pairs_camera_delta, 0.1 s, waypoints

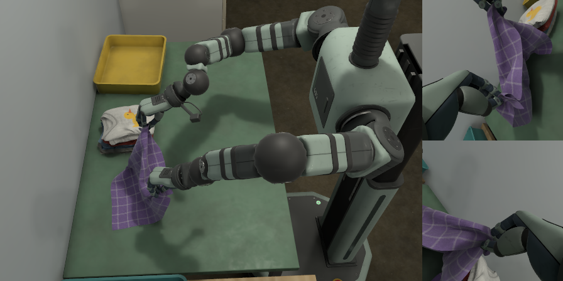R -188 -39 1193, -36 64 68, -90 -5 -43, 0, tips 12 31 105, 18 41 105, 4 41 106, -10 38 102. L -137 133 1134, -21 62 75, 90 42 -10, 0, tips 14 -36 103, 18 -47 105, 4 -44 104, -10 -40 102. Base. Camera 1920, -1 -62 -79

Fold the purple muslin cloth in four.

R: position x=-4 y=-9 z=-12 rotation rx=+0.0 ry=+2.4 rz=+2.6 thumb thumb_x=+5 thumb_y=+34 thumb_z=-18 index index_x=-3 index_y=-19 index_z=-9 middle middle_x=+0 middle_y=-11 middle_z=-6 ring ring_x=+0 ring_y=+0 ring_z=+0 | L: position x=-17 y=-1 z=-38 rotation rx=-1.6 ry=+1.7 rz=+5.9 thumb thumb_x=+3 thumb_y=-25 thumb_z=-14 index index_x=-2 index_y=+18 index_z=-9 middle middle_x=+0 middle_y=+6 middle_z=-3 ring ring_x=+0 ring_y=+0 ring_z=+0 | base forward=+0 left=+0 turn_left=+0.0
